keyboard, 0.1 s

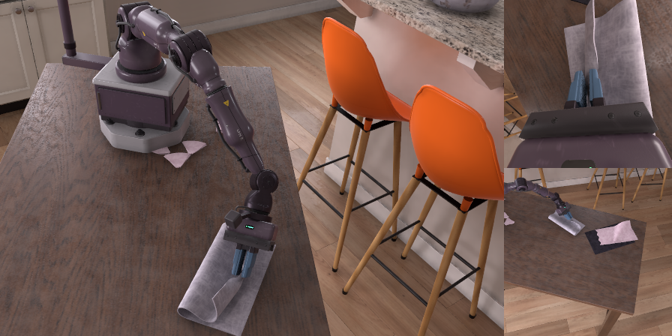R 32 817 688, -20 70 -69, -95 4 32, 9. Camera 1787, 4 63 78, 100 -6 0

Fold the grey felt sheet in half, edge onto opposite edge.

> f5
